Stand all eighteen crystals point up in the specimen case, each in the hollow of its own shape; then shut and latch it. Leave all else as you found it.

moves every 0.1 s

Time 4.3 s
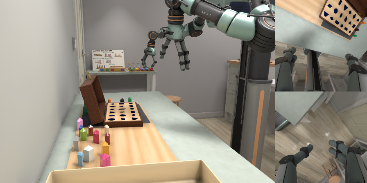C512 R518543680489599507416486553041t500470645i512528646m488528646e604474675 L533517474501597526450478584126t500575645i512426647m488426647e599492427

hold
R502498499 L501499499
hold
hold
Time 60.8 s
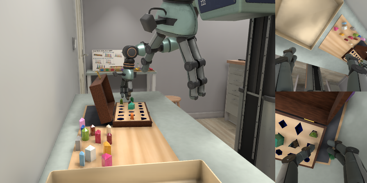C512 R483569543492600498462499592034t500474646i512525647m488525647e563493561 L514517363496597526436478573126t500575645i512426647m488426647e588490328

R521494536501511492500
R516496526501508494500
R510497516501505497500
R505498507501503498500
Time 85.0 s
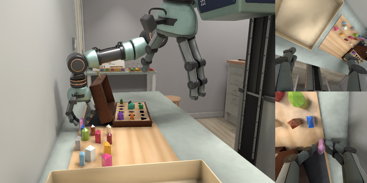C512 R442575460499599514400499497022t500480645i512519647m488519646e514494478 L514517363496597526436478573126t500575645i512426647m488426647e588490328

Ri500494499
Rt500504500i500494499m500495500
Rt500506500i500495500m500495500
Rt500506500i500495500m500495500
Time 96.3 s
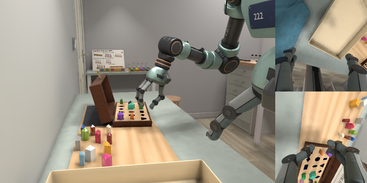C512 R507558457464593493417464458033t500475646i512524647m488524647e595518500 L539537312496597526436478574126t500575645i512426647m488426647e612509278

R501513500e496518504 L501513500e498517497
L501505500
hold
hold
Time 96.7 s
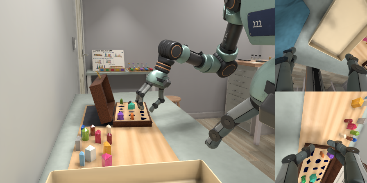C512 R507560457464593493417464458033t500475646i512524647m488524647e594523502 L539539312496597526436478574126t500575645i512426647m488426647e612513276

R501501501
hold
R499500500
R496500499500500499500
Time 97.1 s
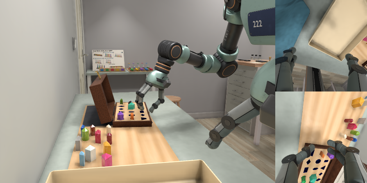C512 R506560457464593493416464458033t500475646i512524647m488524647e594523501 L539539312496597526436478574126t500575645i512426647m488426647e612513277

R491501497501500497500
R482503494501500494500
R472505491502500492500
R463507489502500490500
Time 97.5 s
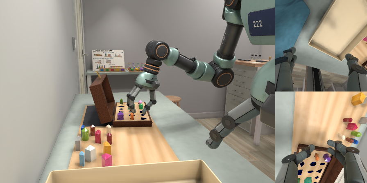C512 R497562454473596495413473458033t500475646i512524647m488524647e585532487 L539539312496597526436478574126t500575645i512426647m488426647e612513277

R457508486502500488500
R455508485503500487500
R456507485503500487500
R462506487503500489500
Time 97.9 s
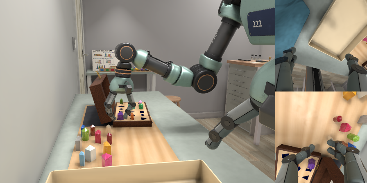C512 R478566447492600498410492457033t500475646i512524647m488524647e561533465 L539539312496597526436478574126t500575645i512426647m488426647e612513277

R470505490502500491500
R481503494501500494500
R489501497501500497500
R496500500
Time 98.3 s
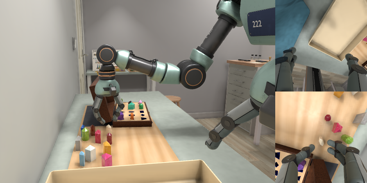C512 R471568445501600500410501457033t500475646i512524647m488524647e547528457 L539539312496597526436478574126t500575645i512426647m488426647e612512276

hold
hold
R501503501t500506500i500495500m500495500
R501507501
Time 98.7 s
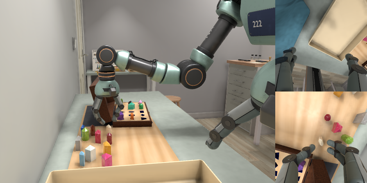C512 R471569445500600500410500457028t500477646i512522647m488522647e547528456 L539539312496597526436478574126t500575645i512426647m488426647e612512276

R501513501t500506500i500495500m500495500
R501517501499500501500t500506500i500495500m500495500
R501515501t500506500i500495500m500495500
R501510501t500506500i500495500m500495500
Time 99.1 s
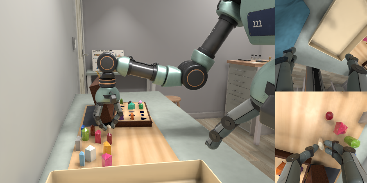C512 R471574445500600500410500457016t500484646i512517647m488517647e549529457 L539539312496597526436478574126t500575645i512426647m488426647e612512276

Rt500506500i500495500m500495500
Rt500506500i500495500m500495500
R501499500t500506500i500495500m500495500
Rt500501500i500499500m500494500
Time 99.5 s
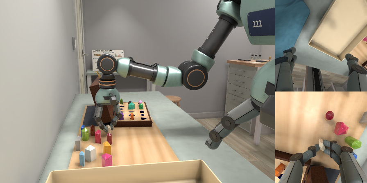C512 R471576445499600500410499457006t500489647i512513647m488512647e549529457 L539539312496597526436478574126t500575645i512426647m488426647e612512276

Rt500504498i500497499m500497499
R501499501t500508496i500494497m500495497
R501494501t500512494i500492496m500494496
R501486501t500511495
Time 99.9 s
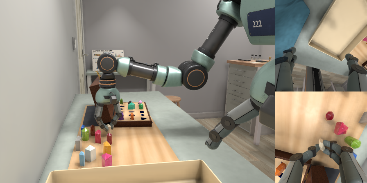C512 R471574445500600500410499457004t500490645i512512646m488511646e549529457 L539539312496597526436478574126t500575645i512426647m488426647e612512276

R501475501500499500500i500492497
R501467503499498501500i500491497m500493498
R503466508498497503500
R506473514498494504500
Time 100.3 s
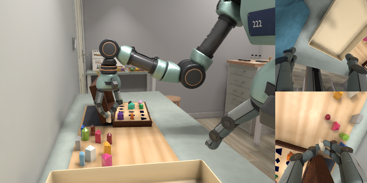C512 R471561447496600498412496454004t500490645i512512647m488511646e548528459 L539539312496597526436478574126t500575645i512426647m488426647e612512276

R509481521497490506500
R512489528497486508500
R515494534498483507500 L501499501
R517497535499482505500
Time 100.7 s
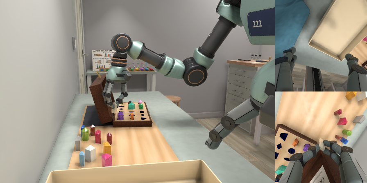C512 R476557459488599493424486436004t500490645i512512647m488511647e555528477 L539539313496597526436478574126t500575645i512426647m488426647e612512276

R516498536500482503500
R516499537502481501500
R515499537504481499500
R514500537504481497500
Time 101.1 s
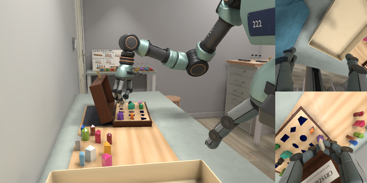C512 R483557474489599493445488417004t500490645i512512647m488511647e563521497 L539539313496597526436478574126t500575645i512426647m488426647e612513277

R512500537504482496500
R512500538504482496500
R512502537504483496500
R511505534504484496500
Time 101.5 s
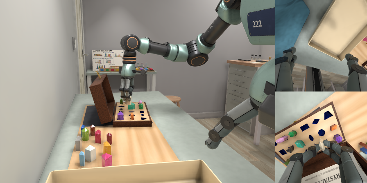C512 R487558488495600496465495406004t500490645i512512647m488511647e566511510 L539539313496597526436478574126t500575645i512426647m488426647e612513277

R509512527503487496500
R507518518502491497500
R504517509
R502513504501498500500
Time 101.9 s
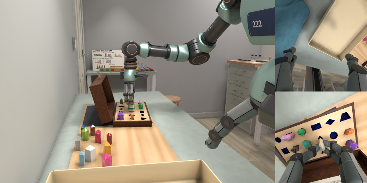C512 R490565497500600499479499402004t500490645i512512647m488511647e568509512 L539539313496597526436478574126t500575645i512426647m488426647e612513277

R501507501
hold
R501499500
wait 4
R501498499
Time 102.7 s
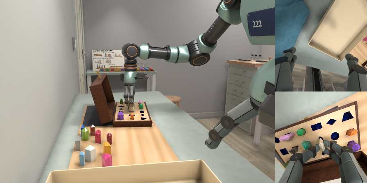C512 R490567497500600500480500402004t500490645i512512647m488511647e568511511 L539539313496597526436478574126t500575645i512426647m488426647e612513277

hold
hold
hold
R501503501497500500500
R501507503495500501500
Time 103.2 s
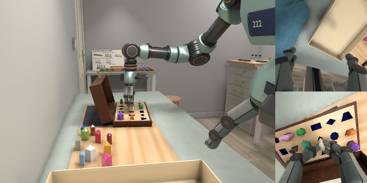C512 R490566497500600499480499402004t500490645i512512647m488511647e568510511 L539539313496597526436478574126t500575645i512426647m488426647e612513277

R502509503496500501500
R502509501
R501509499
R501508499
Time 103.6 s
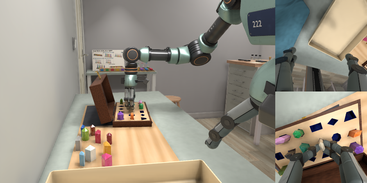C512 R490571498499600495480495402004t500490645i512512647m488511647e569511511 L539539313496597526436478574126t500575645i512426647m488426647e612513277

hold
hold
R501499500
hold
Rt500507497i500493498m500495498
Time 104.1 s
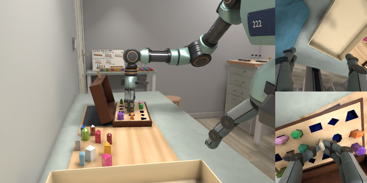C512 R490572498499600495480495402004t500490645i512512647m488511647e569512511 L539539313496597526436478574126t500575645i512426647m488426647e612513277

Rt500502499i500498499m500498499
R501500500t500499500i500501500m500501500
Rt500498500i500502500m500502500
R501497500t500497500i500503500m500503500
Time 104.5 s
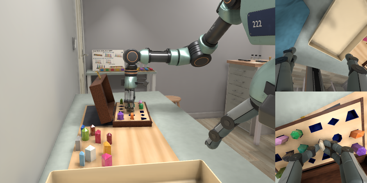C512 R490573498499600495480495402008t500488646i512514647m488513647e569512511 L539539313496597526436478574126t500575645i512426647m488426647e612513277

R501492500t500496500i500504500m500504500
R500487498500501500500t500490500i500508500m500508500
R499480493500503500500i500505500
R498476487500505500500
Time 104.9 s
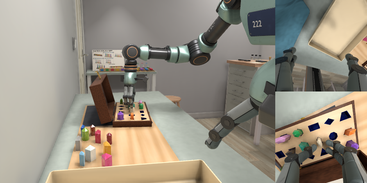C512 R489566496499600495477495403024t500479646i512520647m488520647e569510512 L539539313496597526436478574126t500575645i512426647m488426647e612513277

R496480478500509500500
R494487467500513500500
R491492457500516500500
R490496452501519500500
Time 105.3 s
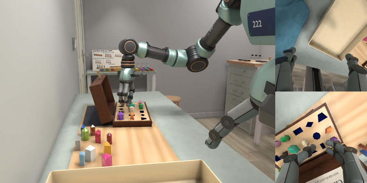C512 R486562481498600495458495409026t500478646i512521647m488521647e564517503 L539539313496597525436478574126t500575645i512426647m488426647e612513277

R488498453501519500500
R486499455500519500500
R483500458500520500500
R480500463500520500500
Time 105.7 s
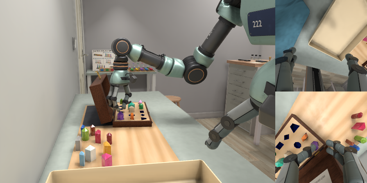C512 R480562465497600497436496423026t500478646i512521647m488521647e556527481 L539539312496597526436478574126t500575645i512426647m488426647e612513277

R477500465500520500500
R475500467500519500500
R473500470500519500500
R471500471501520499500
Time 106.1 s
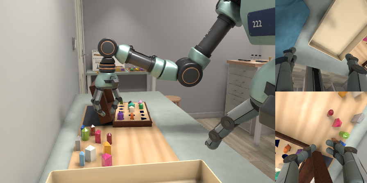C512 R467562448497600498415497448026t500478646i512521647m488521647e546527463 L539539312496597526436478574126t500575645i512426647m488426647e612513277

R470500473501520499500
R471501474501518499500
R473505477501517499500
R478509480500515499500
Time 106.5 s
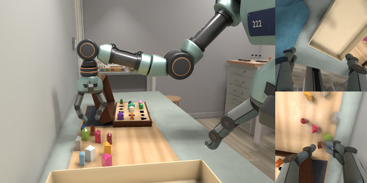C512 R456563439500600500405500470026t500478646i512521647m488521647e534518450 L539539312496597526436478574126t500575645i512426647m488426647e612513277

R485510487500511500500
R492509493500506500500
R498505498
hold
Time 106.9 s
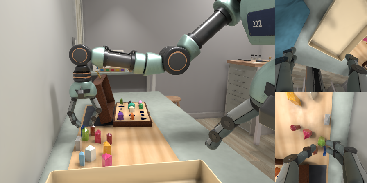C512 R452567434501600500402501480026t500478646i512521647m488521647e530514446 L539539312496597526436478574126t500575645i512426647m488426647e612512276

R501499501500500501500
hold
Rt500498500i500503500m500502500
hold
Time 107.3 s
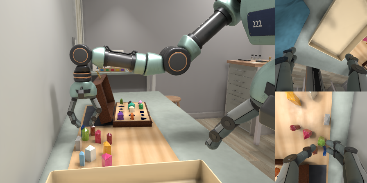C512 R452567434500600500402500480027t500477646i512521647m488521647e530514446 L539539312496597526436478574126t500575645i512426647m488426647e612512277

hold
hold
R501500501
R501503501
R501506502500499500500
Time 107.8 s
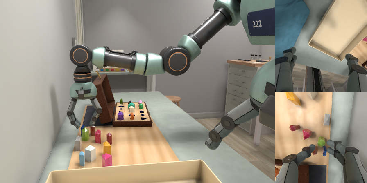C512 R452568434500600500402500480030t500476646i512524647m488523647e530514446 L539539312496597526436478574126t500575645i512426647m488426647e612512277

R502512502
R502516501
R501515501
R501510501
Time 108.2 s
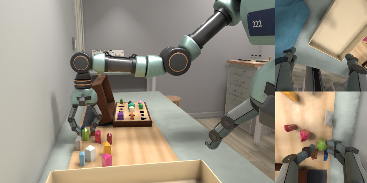C512 R452574435500600500402500479030t500476646i512524647m488523647e531514446 L539539312496597526436478574126t500575645i512426647m488426647e612512277

R501504501
hold
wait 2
Rt500506500i500494500m500495500
hold
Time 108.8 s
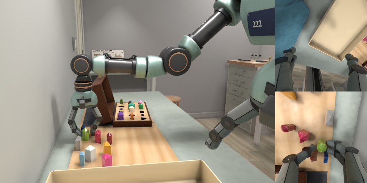C512 R452575435500600500402500479028t500477646i512523647m488522647e531515447 L539539312496597526436478574126t500575645i512426647m488426647e612512277

Rt500506500i500494500m500495500
Rt500506500i500494500m500494500
Rt500501500i500499500m500495500
Rt500502499i500498499m500499499
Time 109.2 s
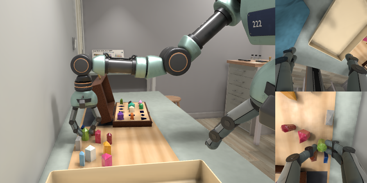C512 R452575435500600500402500479019t500482646i512518648m488517647e531515447 L539539312496597526436478574126t500575645i512426647m488426647e612512277

Rt500506498i500495498m500497499
Rt500510496i500492497m500495498
R501496500t500509497
R501491500
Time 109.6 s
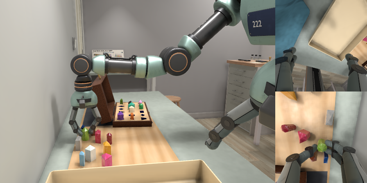C512 R452575435500600500402500479017t500483646i512518647m488517647e531515446 L539539312496597526436478574126t500575645i512426647m488426647e612512277

R502481500
R502471501
R504467503499500501500
R508468505499501501500
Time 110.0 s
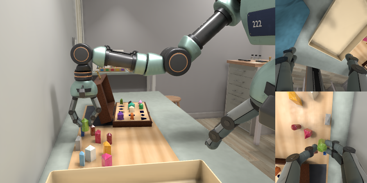C512 R452565435499600500402499479017t500483646i512518647m488517647e531515447 L539539312496597526436478574126t500575645i512426647m488426647e612512277

R515474509499503502500t500509497i500491498m500494498
R523482514498506503500t500510496i500491497m500493497
R531491521498508505500i500490497
R538496527497510506500
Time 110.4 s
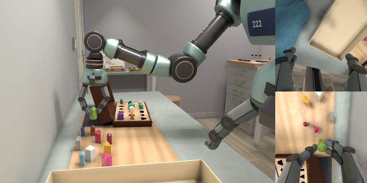C512 R461557440494600498401494487017t500483645i512518647m488516646e540523453 L539539312496597526436478574126t500575645i512426647m488426647e612512276

R542498531497511504500t500510496
R542498534497511502500
R538499538498512500500
R533499542499513497500
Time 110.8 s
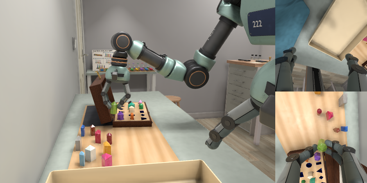C512 R478556454489599496401489504017t500483645i512518647m488516646e556530473 L539539312496597526436478574126t500575645i512426647m488426647e612513277

R527499546500513495500
R523500549501514494500
R518501546501513494500t500509497i500491497m500494498
R514504539501511495500t500507498i500492498m500496499
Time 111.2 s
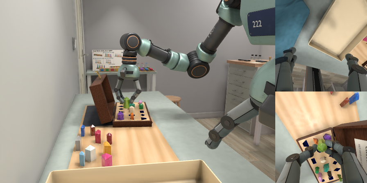C512 R488557474496600498403496523017t500483645i512518647m488516646e564521497 L539539313496597526436478574126t500575645i512426647m488426647e612513277

R511510531501508496500
R509516522501505497500
R505518513501503499500t500508497
R503515506501502500500
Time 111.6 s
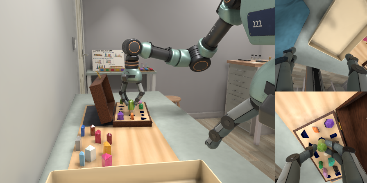C512 R491563484500600500405500532017t500483646i512518647m488516646e568517505 L539539313496597526436478574126t500575645i512426647m488426647e612513277

R502510502
hold
hold
hold
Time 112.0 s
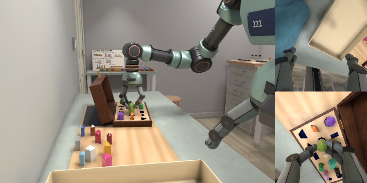C512 R492566485500600500406500533017t500483646i512518648m488516646e568518504 L539539313496597526436478574126t500575645i512426647m488426647e612513277

R501503501499501502500
R502508501499501503500
R502509501
R501509500
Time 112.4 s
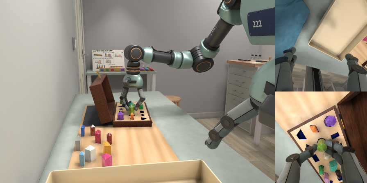C512 R492569485497600499406498534017t500483646i512518648m488516646e570518505 L539539313496597526436478574126t500575645i512426647m488426647e612513277

R501509500
R501507500
R501504500
hold
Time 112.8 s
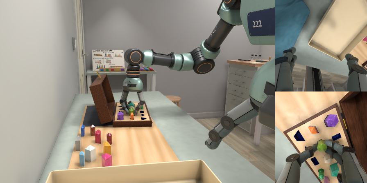C512 R492572485497600499406498534017t500483646i512518648m488516646e571519503 L539539313496597526436478574126t500575645i512426647m488426647e612513277

hold
hold
R501499500t500504499i500496499m500498500
R501500500t500500501i500499500m500499500
Rt500498500i500501500m500501500
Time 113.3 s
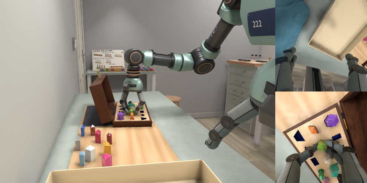C512 R492572485497600499406498534018t500482646i512518648m488517647e571519503 L539539313496597526436478574126t500575645i512426647m488426647e612513277

R501497500t500498500i500503500m500503500
R501492500t500497499i500504499m500504499
R500487498t500493499i500508499m500508499
R499481493t500492499m500507500
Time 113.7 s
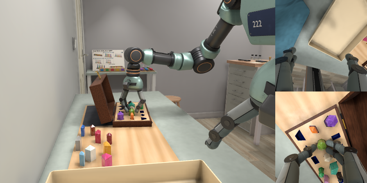C512 R492570485497600499406498533027t500478646i512522647m488521646e570518504 L539539313496597526436478574126t500575645i512426647m488426647e612513277

R497477487500498501500t500494500
R495480476500496502500i500502500
R492488465499494502500m500502500
R488494455500493503500m500501500
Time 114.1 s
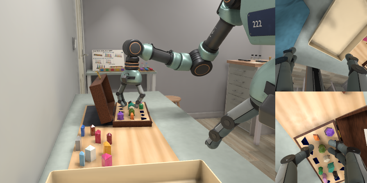C512 R490563477495600499405496530037t500472646i512527647m488526647e567522497 L539539313496597525436478574126t500575645i512426647m488426647e612513277

R484497449500492503500
R481498447500492503500
R477498449500491502500
R473499452501491500500
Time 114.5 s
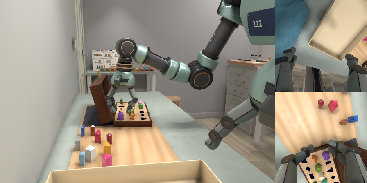C512 R482562456492600498402492518037t500472646i512527647m488526647e558531470 L539539312496597526436478574126t500575645i512426647m488426647e612513277

R469499455501492499500
R465499455501492498500
R464500458501492498500
R463500458501491498500
